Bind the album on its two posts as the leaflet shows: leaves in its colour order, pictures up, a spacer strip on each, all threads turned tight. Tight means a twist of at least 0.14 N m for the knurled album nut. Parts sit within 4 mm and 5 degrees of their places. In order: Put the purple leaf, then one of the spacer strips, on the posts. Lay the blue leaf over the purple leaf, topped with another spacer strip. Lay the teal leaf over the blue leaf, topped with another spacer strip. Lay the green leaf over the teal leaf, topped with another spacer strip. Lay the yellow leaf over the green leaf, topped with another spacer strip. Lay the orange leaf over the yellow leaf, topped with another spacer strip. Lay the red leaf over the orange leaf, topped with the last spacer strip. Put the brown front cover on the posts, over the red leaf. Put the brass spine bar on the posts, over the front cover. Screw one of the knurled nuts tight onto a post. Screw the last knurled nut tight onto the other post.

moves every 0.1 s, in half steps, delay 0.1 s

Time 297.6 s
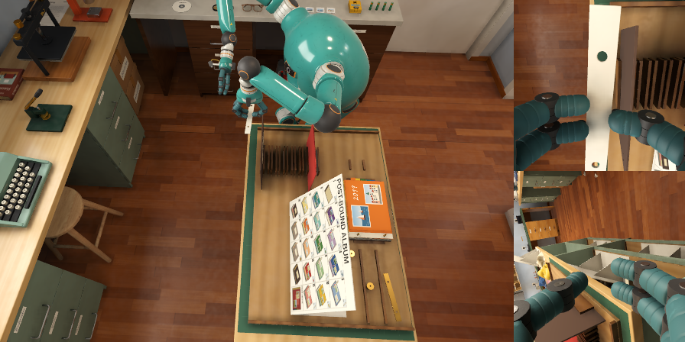C562 R461775504487551415511586549020t500481645i512518646m488518647e465698612 L494736437500600500599500488014t500516629i512485631m488484631e557707412

hold
hold
hold
B498501500
B492503500
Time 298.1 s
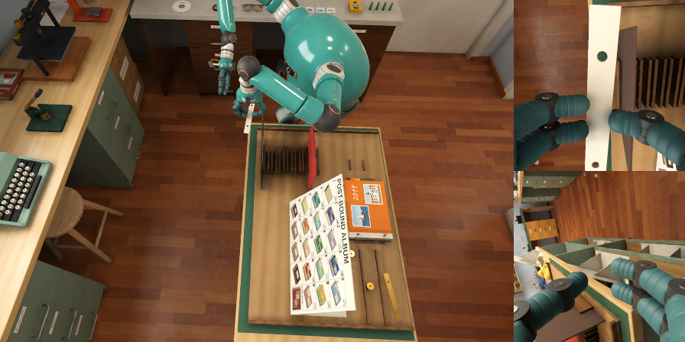C562 R461775504487551415511586549020t500481645i512518646m488518647e466698612 L494736437500600500599500487014t500516629i512485631m488484631e557707412

B483505500
B474508500
B466511500
B459514500
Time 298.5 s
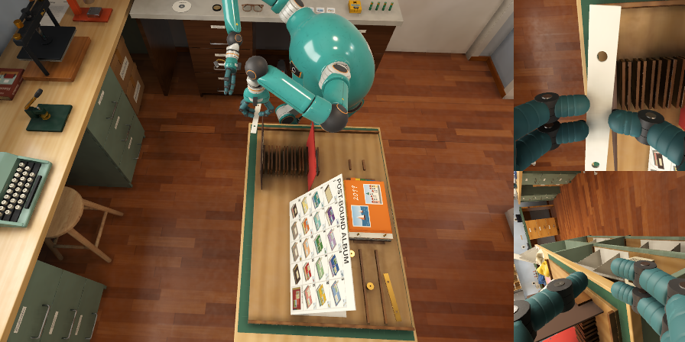C562 R471775505487550415511586549020t500481645i512518646m488518647e476698612 L504736438500600500599500487014t500516629i512485631m488484631e568707412

B452517500
L503500500 B446519500
B442520500
Lt500497498i500503498m500503499 B438521500
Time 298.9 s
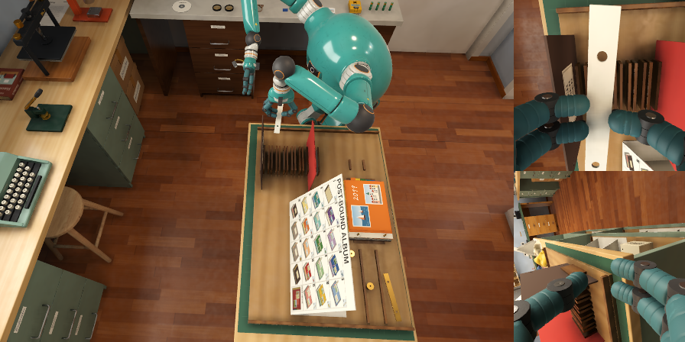C562 R496775505487550415511586549020t500481645i512518646m488518647e500698613 L528736438500600500599500487014t500516629i512485631m488484631e592707412

B435522500
B434522500
B434522500
B435522500
